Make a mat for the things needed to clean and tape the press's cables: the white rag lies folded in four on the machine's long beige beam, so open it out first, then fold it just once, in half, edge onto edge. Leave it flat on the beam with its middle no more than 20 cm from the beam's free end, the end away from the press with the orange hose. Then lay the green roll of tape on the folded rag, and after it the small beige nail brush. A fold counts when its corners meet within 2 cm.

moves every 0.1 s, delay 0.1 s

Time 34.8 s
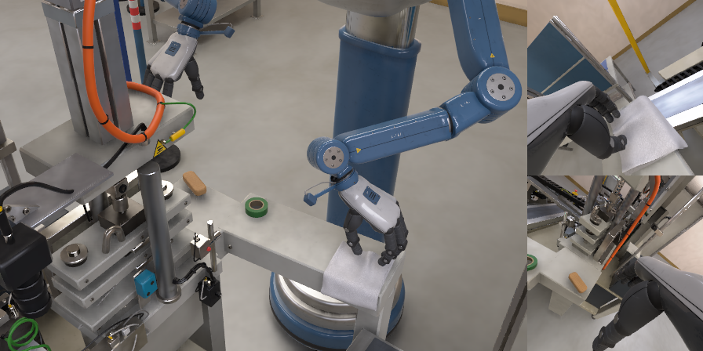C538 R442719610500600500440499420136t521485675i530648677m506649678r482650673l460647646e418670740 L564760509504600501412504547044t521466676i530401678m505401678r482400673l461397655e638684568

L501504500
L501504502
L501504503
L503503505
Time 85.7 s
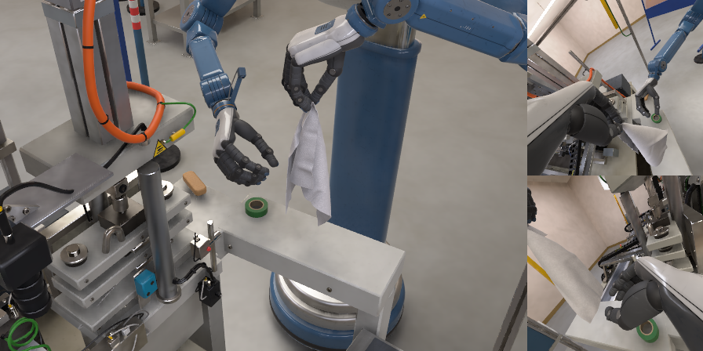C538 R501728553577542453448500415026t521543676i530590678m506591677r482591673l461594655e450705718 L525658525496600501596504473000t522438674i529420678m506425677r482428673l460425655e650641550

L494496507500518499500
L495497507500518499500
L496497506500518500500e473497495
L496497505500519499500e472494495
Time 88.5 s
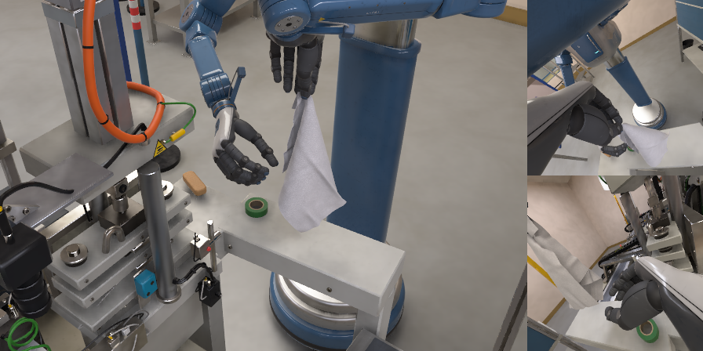C538 R501727553577542453448500415026t521543676i530590678m506591677r482591673l461594655e449705718 L522657528501600504476504403000t523437674i529420678m506425677r482428673l460425655e608605544

hold
hold
hold
hold
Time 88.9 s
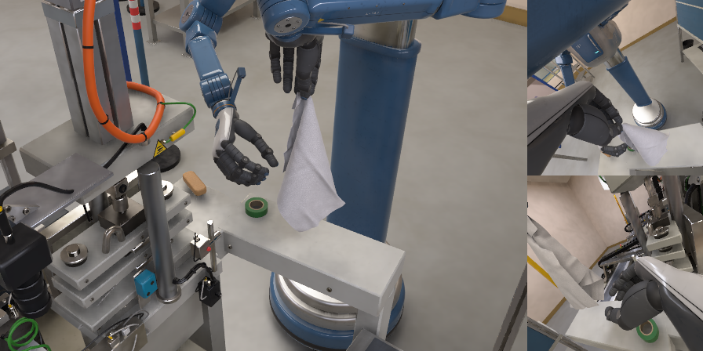C538 R501728553577542453448500415026t521543676i530590678m506591677r482591673l461594655e450705718 L522657528501600504476504403000t523437674i529420678m506425677r482428673l460425655e608605544

hold
hold
hold
hold
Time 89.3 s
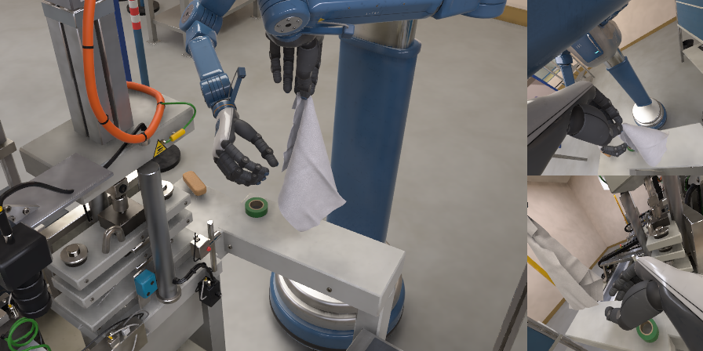C538 R501728553577542453448500415026t521543676i530590678m506591677r482591673l461594655e450705718 L522657528501600504476504403000t523437674i529420678m506425677r482428673l460425655e608606544

hold
hold
hold
hold
hold
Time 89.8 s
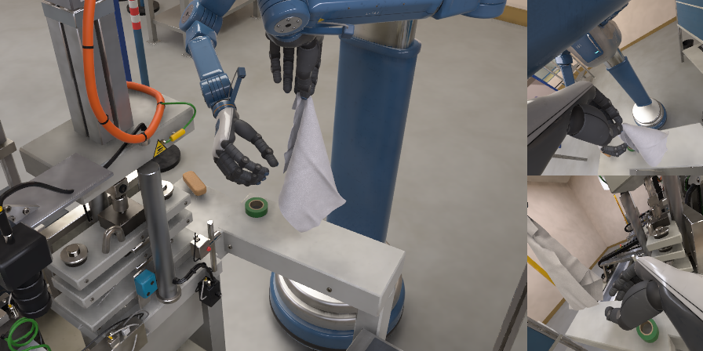C538 R501728553577542453448500415026t521543676i530590678m506591677r482591673l461594655e450705718 L522657528501600504476504403000t523437674i529420678m506425677r482428673l460425655e608606544

hold
hold
hold
hold
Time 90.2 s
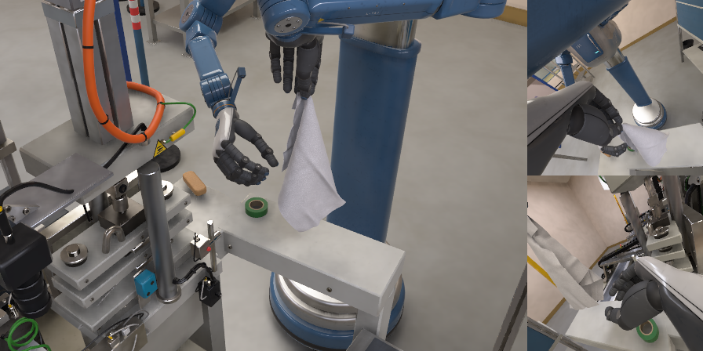C538 R501728553577542453448500415026t521543676i530590678m506591677r482591673l461594655e450705718 L522657528501600504476504403000t523437674i529420678m506425677r482428673l460425655e608606544

hold
hold
hold
hold
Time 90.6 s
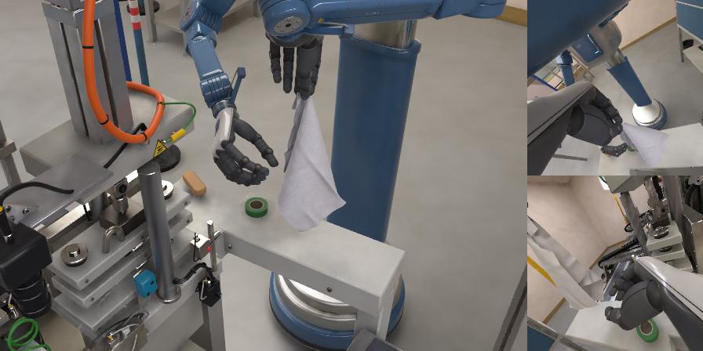C538 R501728553577542453448500415026t521543676i530590678m506591677r482591673l461594655e450705718 L522657528501600504476504403000t523437674i529420678m506425677r482428673l460425655e608606544

hold
hold
hold
hold
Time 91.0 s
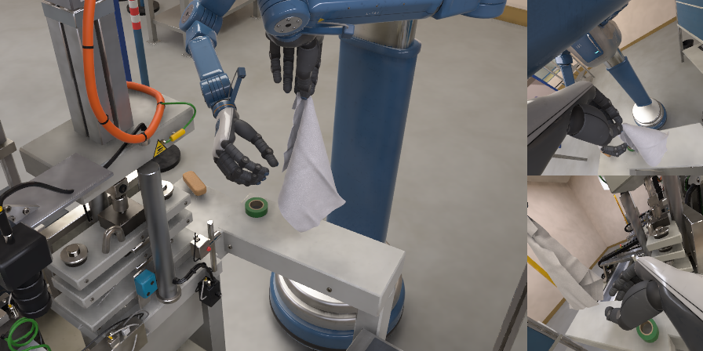C538 R501728553577542453448500415026t521543676i530590678m506591677r482591673l461594655e450705718 L522657528501600504476504403000t523437674i529420678m506425677r482428673l460425655e608606544

hold
hold
hold
hold
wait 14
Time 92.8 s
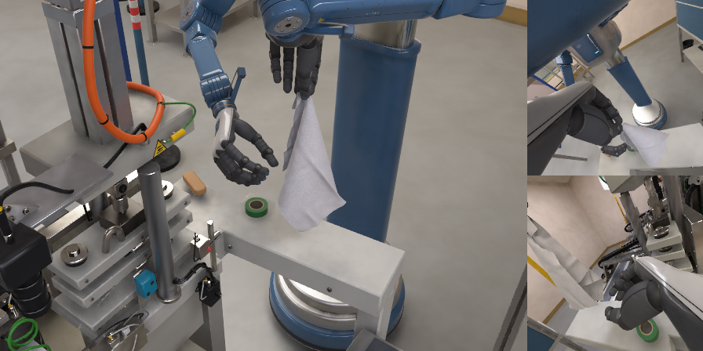C538 R501728553577542453448500415026t521543676i530590678m506591677r482591673l461594655e450705718 L522657528501600504476504403000t523437674i529420678m506425677r482428673l460425655e608606544

hold
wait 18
Re490491493
Re479481490
Re473474488
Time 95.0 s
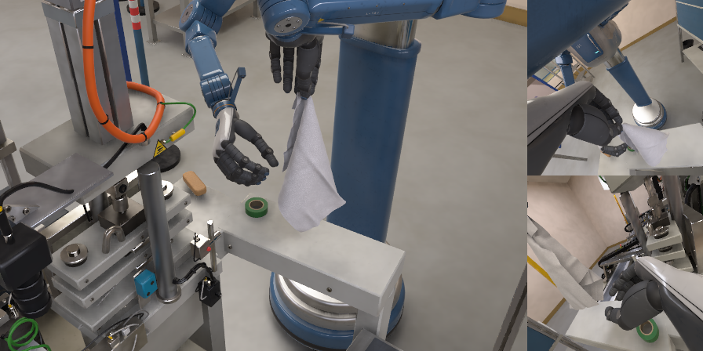C538 R501728553577542453448500415026t521543676i530590678m506591677r482591673l461594655e448704718 L522657528501600504476504403000t523437674i529420678m506425677r482428673l460425655e608606544

R499499502e473472487
R499499502e475473486
Re478474486
Re480475486
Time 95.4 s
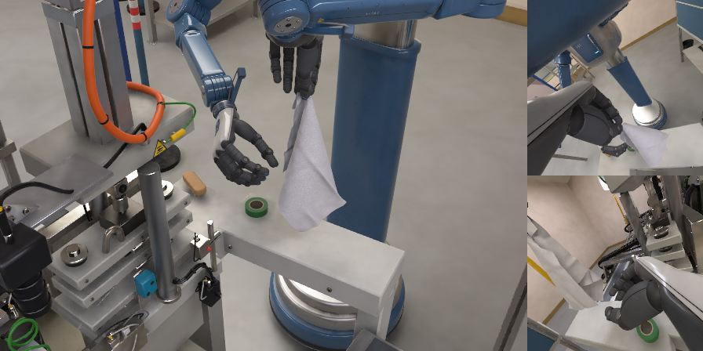C538 R501728553577542452448500415026t521543676i530590678m506591677r482591673l461594655e439695715 L522657528501600504476504403000t523437674i529420678m506425677r482428673l460425655e608606544

Re483476486
Re484477486
R501498502500500500500e486478486
Re488480487
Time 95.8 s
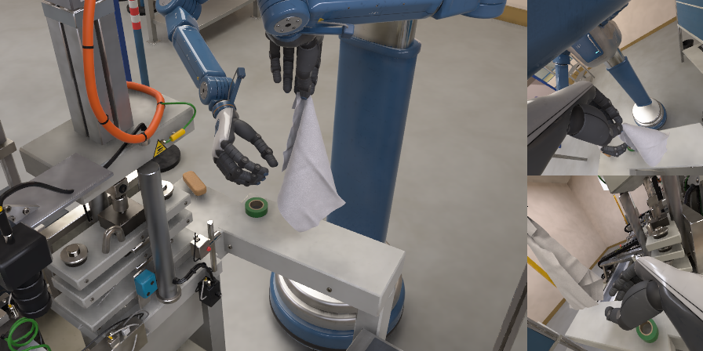C538 R501727553577542452448500415026t521543676i530590678m506591677r482591673l461594655e433688712 L522657528501600504476504403000t523437674i529420678m506425677r482428673l460425655e608606544

R500499502e489481487
Re490482487
Re491483487
Re492483487
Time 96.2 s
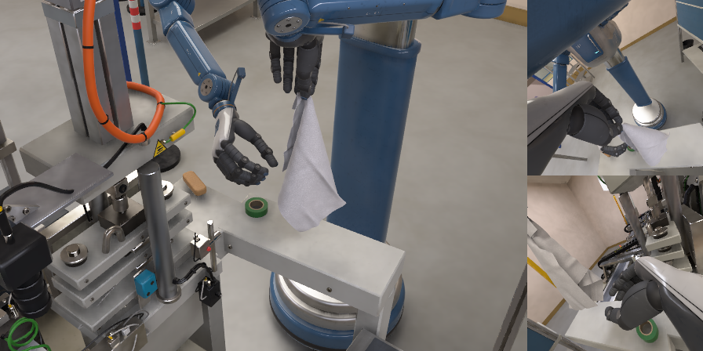C538 R501728553577542452448500415026t521543676i530590678m506591677r482591673l461594655e429682710 L522657528501600504476504403000t523437674i529420678m506425677r482428673l460425655e608606544

Re493484487
Re494485488
Re494485488
Re495485487
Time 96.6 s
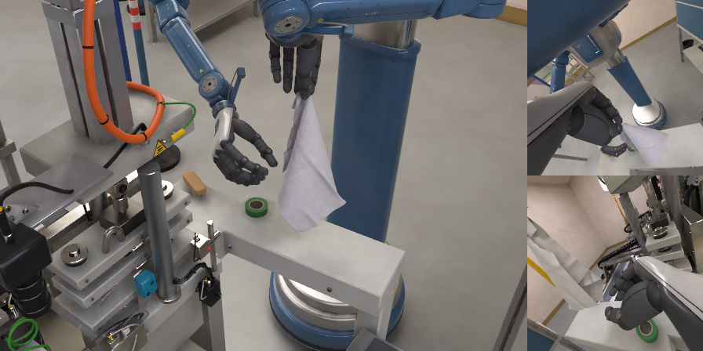C538 R501727553577542452448500415026t521543676i530590678m506591677r482591673l461594655e426676707 L522657528501600504476504403000t523437674i529420678m506425677r482428673l460425655e608606544

Re495485487
Re495485487
R500499502e496486487
Re496485487
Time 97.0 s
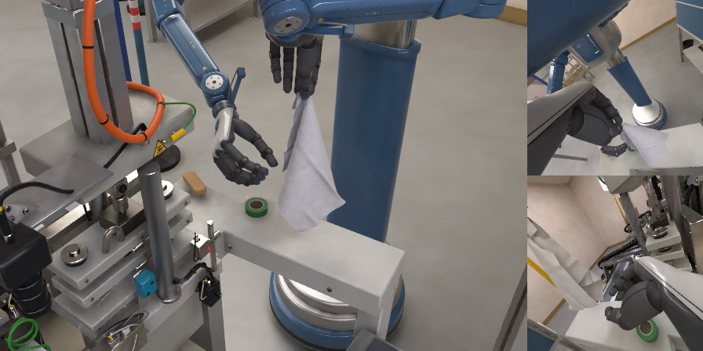C538 R501728553577542453448500415026t521543676i530590678m506591677r482591673l461594655e424671704 L522657528501600504476504403000t523437674i529420678m506425677r482428673l460425655e608606544

Re497485487
hold
hold
hold
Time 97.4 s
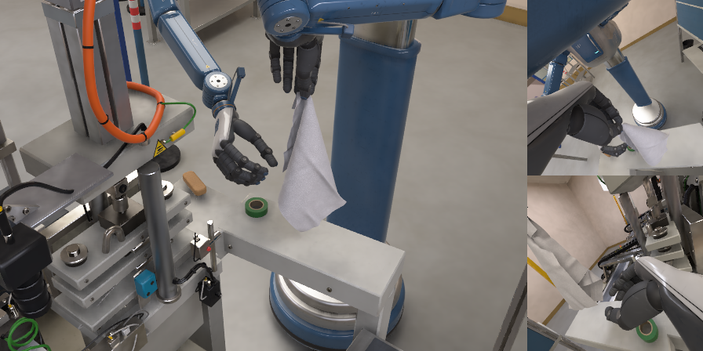C538 R501727553577542452448500415026t521543676i530590678m506591677r482591673l461594655e422665701 L522657528501600504476504403000t523437674i529420678m506425677r482428673l460425655e608605544

hold
hold
hold
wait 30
R505501495498498496500
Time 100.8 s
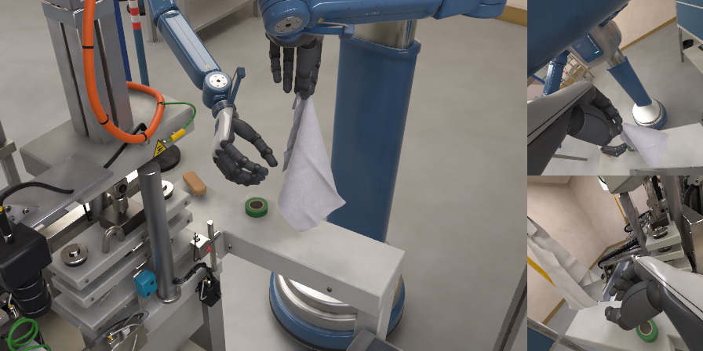C538 R501728553577542453448500415026t521543676i530590678m506591677r482591673l461594655e422665700 L522657528501600504476504403000t523437674i529420678m506425677r482428673l460425655e608605544

R509504490496496492500
R510508488495495489500t500499500
R508508487494495488500
R510509487493495487500
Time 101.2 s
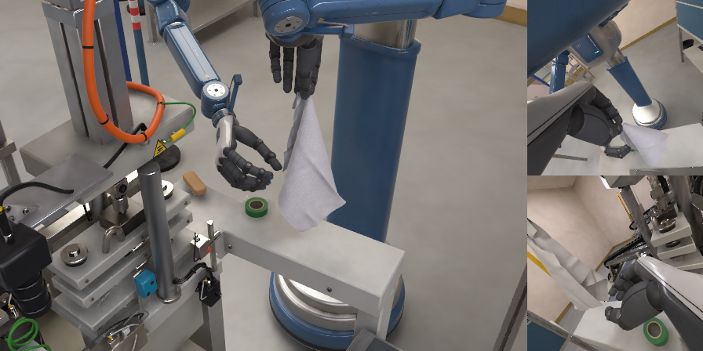C538 R504729550583533456453501412026t521543676i530590678m506591677r482591673l461594655e429679702 L522657528501600504476504403000t523437674i529420678m506425677r482428673l460425655e609605544

R512509487493496487500e555555494
R515509487493496487500r500501500l500501500e551540484
R518506487494498490500e541526480 L501498502
R522504489497500495500e529514482
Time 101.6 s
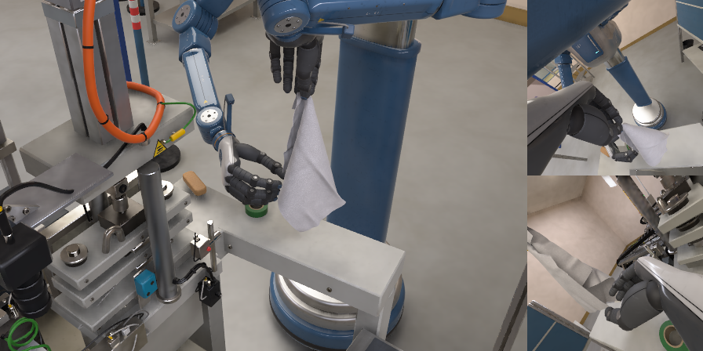C538 R510732544591514462461500408027t521543676i530590678m506591677r482591673l461594655e449700701 L522657528501600504476504403000t523437674i529420678m506425677r482428673l460425655e608606544

R519501493e517507487
R513499497 L500499503
R508499499
R507499500
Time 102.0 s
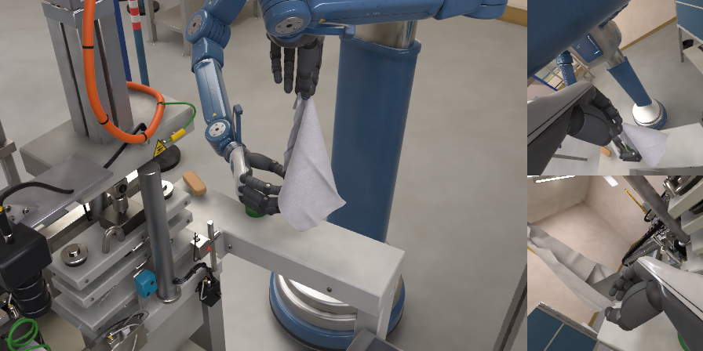C538 R517733540592509462462500408027t521543676i530590678m506591677r482592673l461595655e457704697 L522657528501600504476504403000t523437674i529420678m506425677r482428673l460425655e608606544

R505499500
hold
R500499501500500500500
hold
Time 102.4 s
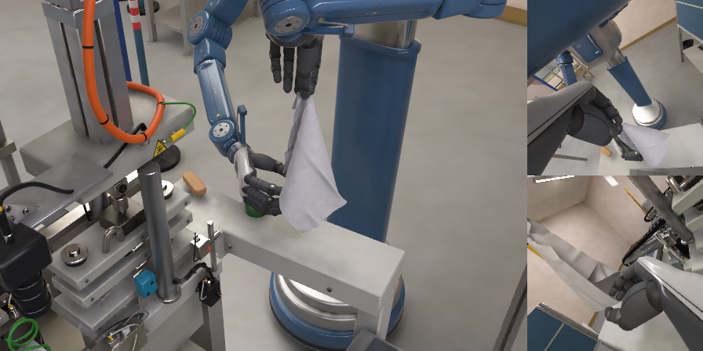C538 R519733539592509462462500408027t521543676i530590678m506591677r482592673l461595655e458704696 L522657528501600504476504403000t523437674i529420678m506425677r482428673l460425655e608606544

hold
hold
hold
hold
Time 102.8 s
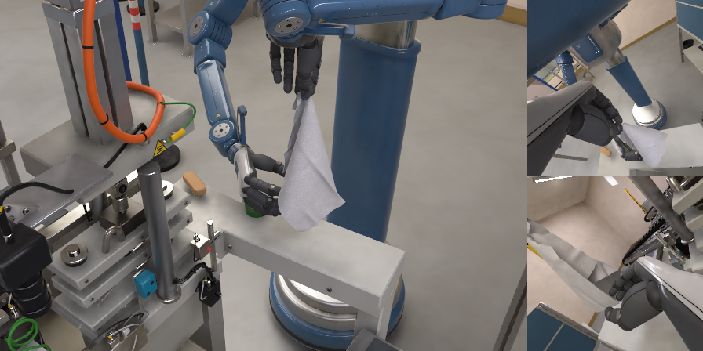C538 R519733539592509462462500408027t521543676i530590678m506591677r482592673l461595655e458704696 L522657528501600504476504403000t523437674i529420678m506425677r482428673l460425655e608606544

hold
hold
hold
hold
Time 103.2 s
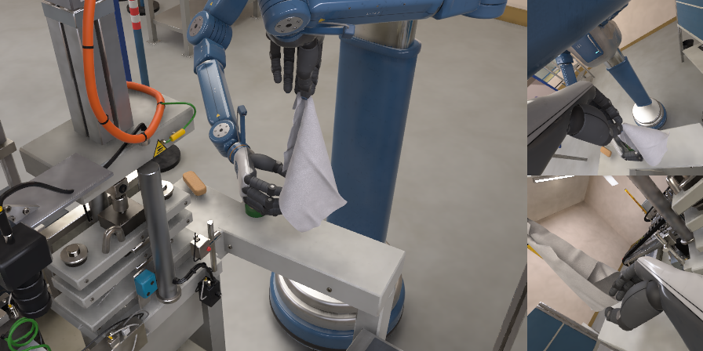C538 R519733539592509462462500408027t521543676i530590678m506591677r482592673l461595655e458704696 L522657528501600504476504403000t523437674i529420678m506425677r482428673l460425655e608606544

R500498502r500498500l500499500
Ri500501500m500501500r500496500l500496500
Rt501506499i500498500m500499500
Rt501500500i500500501m500500501r500499500l500499500
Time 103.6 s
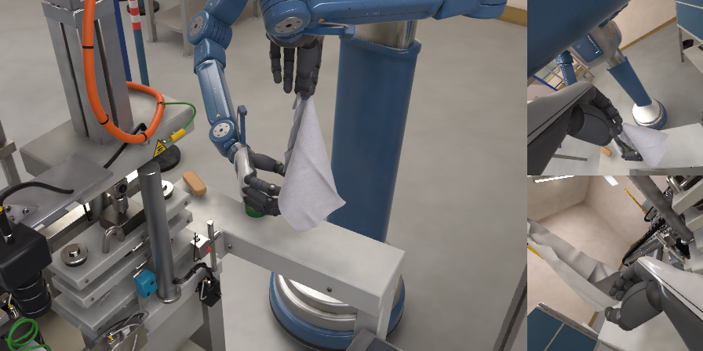C538 R519733539592509462462500408027t521543676i530591678m506591677r482590673l461594655e458704696 L522657528501600504476504403000t523437674i529420678m506425677r482428673l460425655e608606544

Ri500499500r500499500l500499500
Rt501508498i500496498m500498499
Rt500499501i500498500m500498500
Rt500499501i500501501m500499500
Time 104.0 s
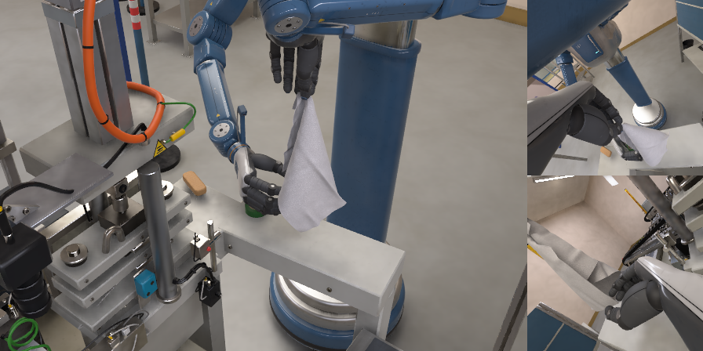C538 R519733539592509462462500408020t522548675i530587677m506590678r482588673l461591655e458704696 L522657528501600504476504403000t523437674i529420678m506425677r482428673l460425655e608606544

Rt500504499i500497500m500498500r500501500
Rt499500500i500499500m500499500
Ri500498500m500499500r500498500l500499500
Rt499500501i500498500m500496500r500496500l500497500
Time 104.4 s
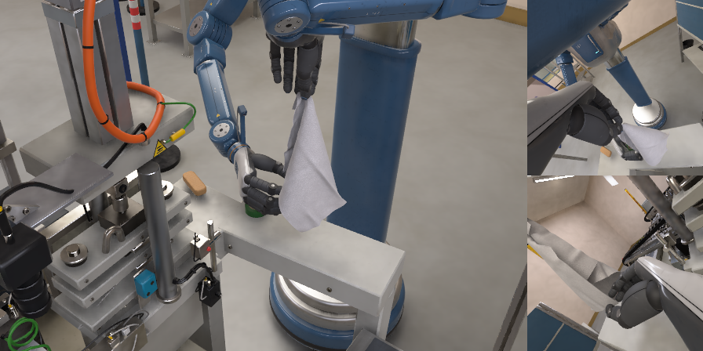C538 R519733539592509462462500408018t522548676i530587678m506588678r482589673l461591655e458704696 L522657528501600504476504403000t523437674i529420678m506425677r482428673l460425655e608606544

Rt501504499i500497499m500498499
Rt500499500i500499500m500499500r500499500l500499500
Rt500499500i500501500l500499500
Rt501507498i500497499m500498499
Rt502517495i500492497m500495498
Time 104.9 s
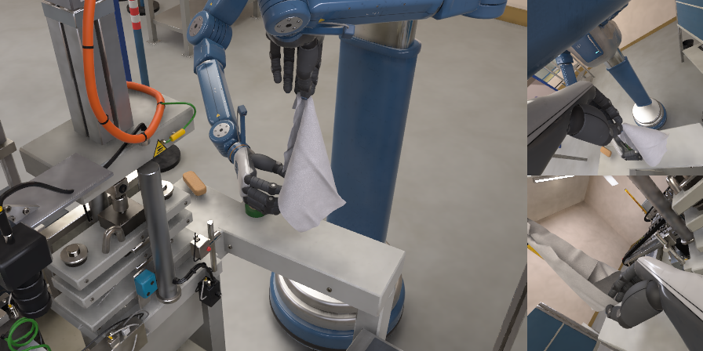C538 R519733539592509462462500408017t521547676i530585678m506586678r482585673l461588655e458704696 L522657528501600504476504403000t523437674i529420678m506425677r482428673l460425655e608606544

Rt500499501i500500501m500498500
Rt499496501i500502501m500501501r500497500l500498500
Rt500501500i500499500m500499500r500495500l500496500
Rt500498502i500500501m500499501r500499500l500499500
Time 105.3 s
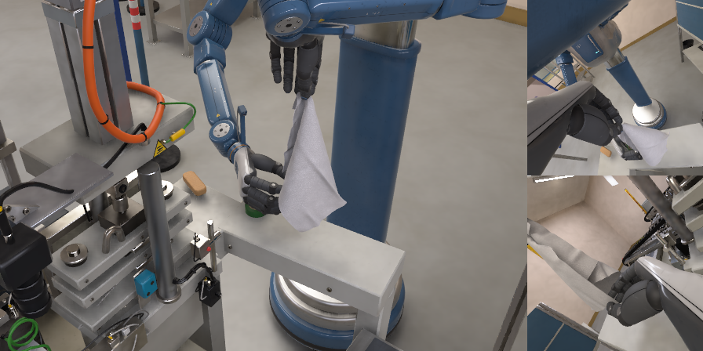C538 R519733539592509462462500408010t522552675i530583678m506584677r482585673l461587655e458704696 L522657528501600504476504403000t523437674i529420678m506425677r482428673l460425655e608606544

Rt500499502i500498501m500497501r500499500l500499500
Rt500499500i500499500m500499500r500497500l500497500
Rt499500500i500499500m500499500r500499500l500499500
Rt500505499i500497499m500498499r500497500l501498500
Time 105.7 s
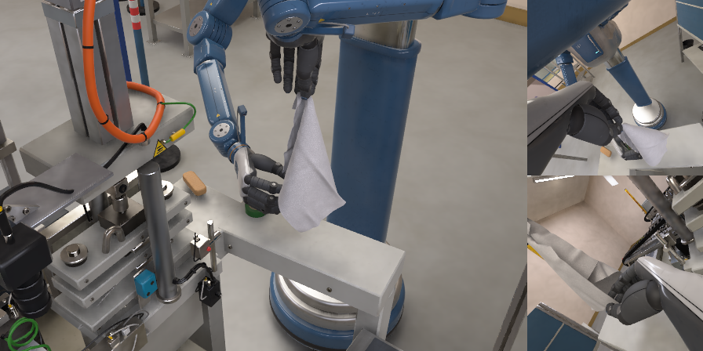C538 R519733539592509462462500408008t522552676i530581678m506581678r482582673l460584655e458704696 L522657528501600504476504403000t523437674i529420678m506425677r482428673l460425655e608606544

Rt501513496i500493498m500496499r500496500l501496500
Rt500500501i500499500m500498500r500497500l500497500
Rt499499502i500498501m500496501r500495500l500495500
Rt499494502i500503501m500497501r500494500l500495500
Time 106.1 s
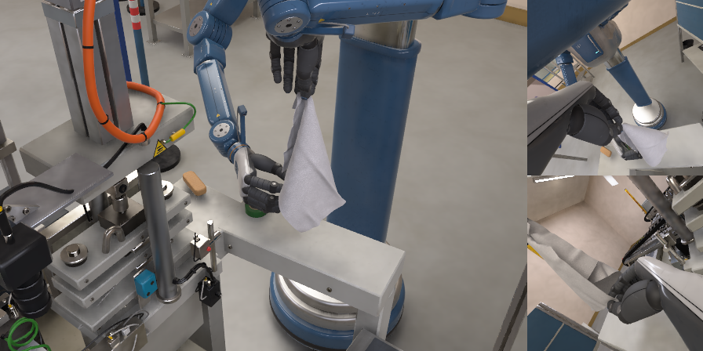C538 R519733539592509462462500408000t522558675i530578677m506578677r482577673l461580655e458704696 L522657528501600504476504403000t523437674i529420678m506425677r482428673l460425655e608606544

Rm500495500l500495500
Rm500495500r500496500l500495500
Rm500495500
Rt501505499i500498500m500499500r500501500l501500500
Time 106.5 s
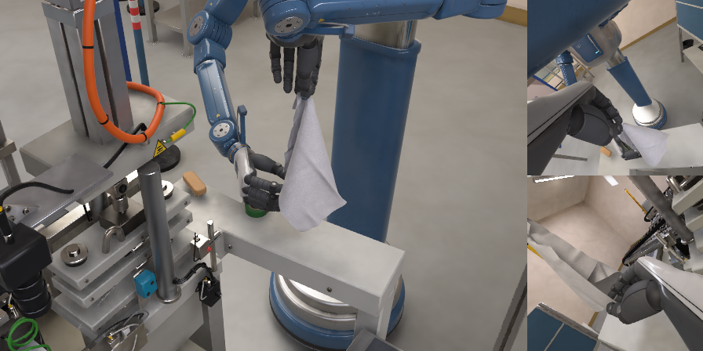C538 R519733539592509462462500408003t521553677i530580678m506574678r482571673l461574655e458704696 L522657528501600504476504403000t523437674i529420678m506425677r482428673l460425655e608606544

Rt502519494i499491497m500497498r500501499l500501500
Rt503530488i499484494m500494496
Rt503531486i499483493m501492495r500499500
hold
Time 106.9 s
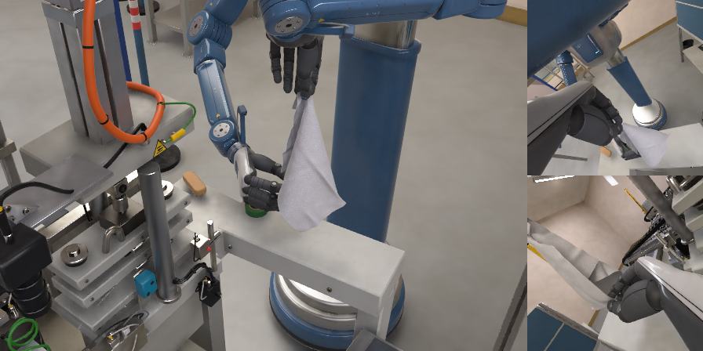C538 R519733539592509462462500408000t522560675i530578677m505572678r482572672l461574655e458704696 L522657528501600504476504403000t523437674i529420678m506425677r482428673l460425655e608606544

hold
hold
hold
hold
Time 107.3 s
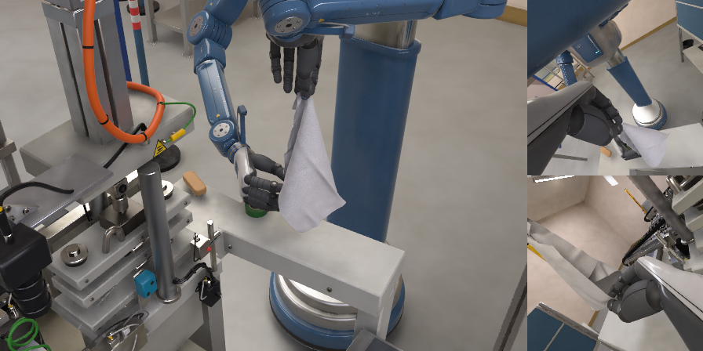C538 R519733539592509462462500408000t522561675i530578677m506571677r482571673l461574655e458704696 L522657528501600504476504403000t523437674i529420678m506425677r482428673l460425655e608606544

hold
hold
hold
hold
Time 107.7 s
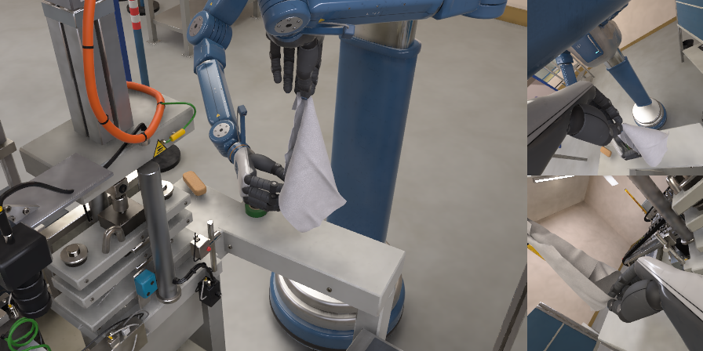C538 R519733539592509462462500408000t522561675i530578677m506571677r482571673l461574655e458704696 L522657528501600504476504403000t523437674i529420678m506425677r482428673l460425655e608606544

hold
hold
hold
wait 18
Re499496493
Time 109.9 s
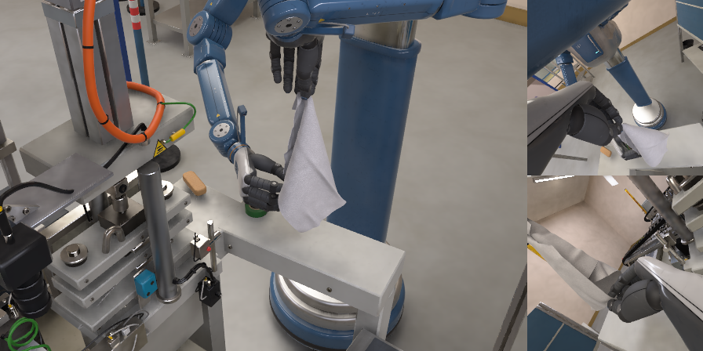C538 R519733539592509462462500408000t522561675i530578677m506571677r482571673l461574655e458704696 L522657528501600504476504403000t523437674i529420678m506425677r482428673l460425655e608606544

Re494492491
Re492489489
Re491488489
Re491487488
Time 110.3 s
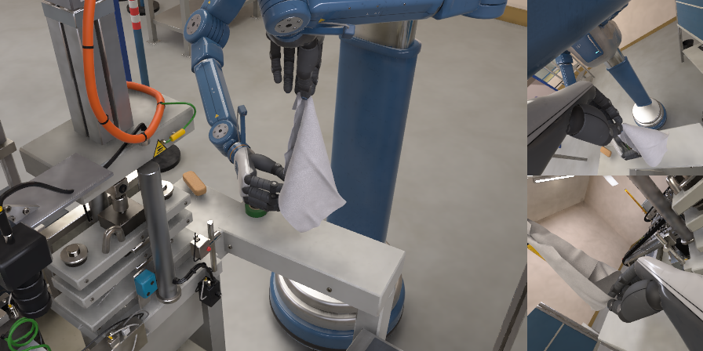C538 R519733539592509462462500408000t522561675i530578677m506571677r482571673l461574655e456702695 L522657528501600504476504403000t523437674i529420678m506425677r482428673l460425655e608606544

Re491488488
Re492487488
Re492487488
R500499502e492486487
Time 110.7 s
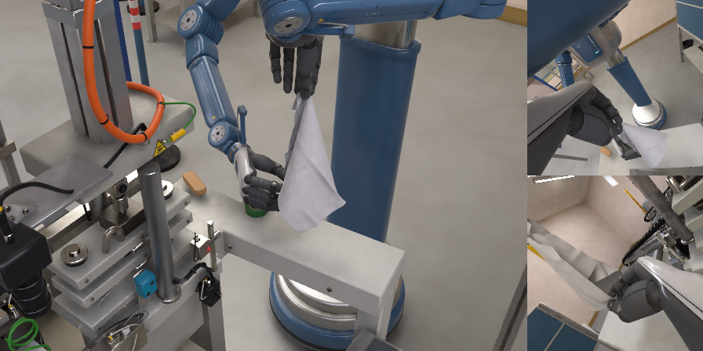C538 R519733539592509462461500408000t522561675i530578677m506571677r482571673l461574655e451698693 L522657528501600504476504403000t523437674i529420678m506425677r482428673l460425655e608606544

R500500503e492486487
Re493486487
Re493485486
Re493484485
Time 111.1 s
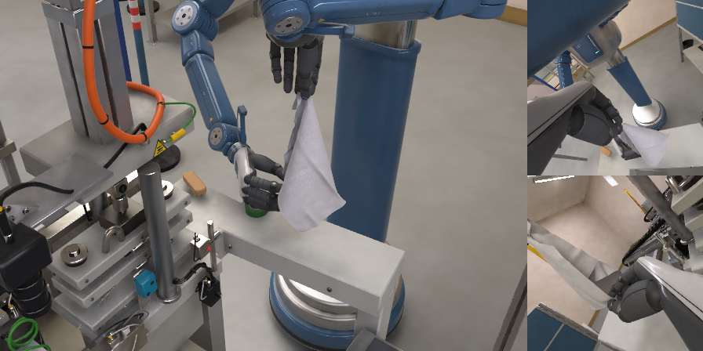C538 R519733539592509462461500408000t522561675i530578677m506571677r482571673l461574655e448693690 L522657528501600504476504403000t523437674i529420678m506425677r482428673l460425655e608606544

Re494484485
Re494483484
R500499502e494482483
Re494481482
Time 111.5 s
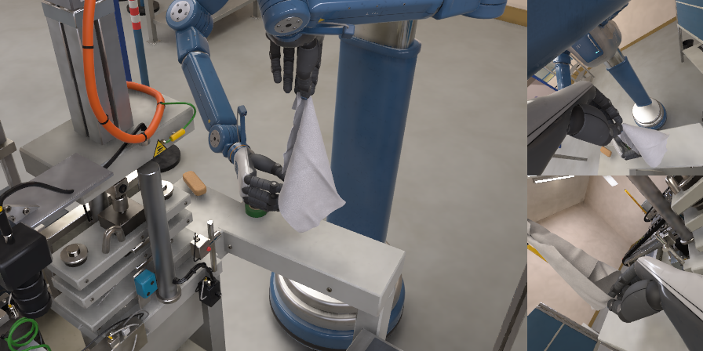C538 R519733539592508462461500408000t522561675i530578677m506571677r482571673l461574655e445688687 L522657528501600504476504403000t523437674i529420678m506425677r482428673l460425655e608606544

Re495480482
Re495479481
Re496478479
Re497477478
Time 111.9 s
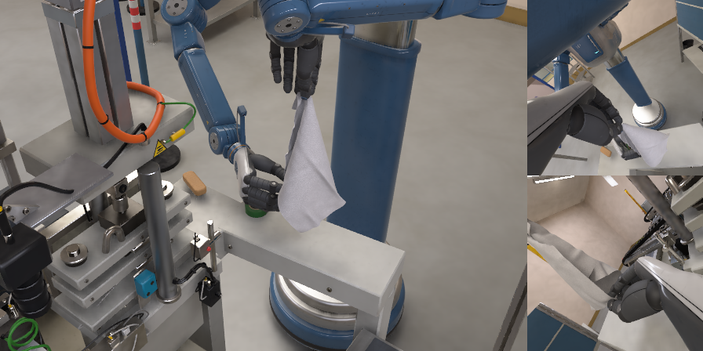C538 R519733539592508461461500408000t522561675i530578677m506571677r482571673l461574655e442681682 L522657528501600504476504403000t523437674i529420678m506425677r482428673l460425655e608606544

Re498476477
Re499475476
Re501475475
R500499502e503479478
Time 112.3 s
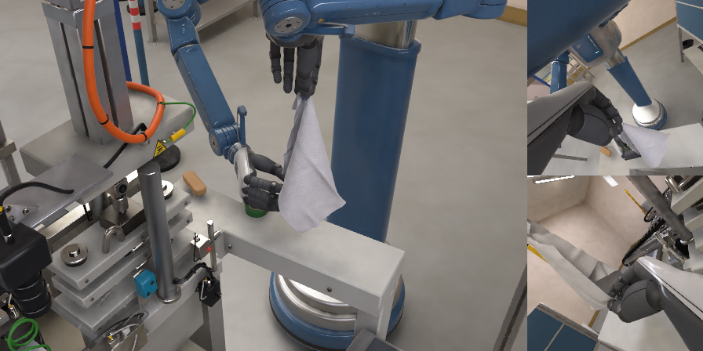C538 R519733539592508461461500408000t522561675i530578677m506571677r482571673l461574655e439672675 L522657528501600504476504403000t523437674i529420678m506425677r482428673l460425655e609606544

R500499502
hold
hold
hold
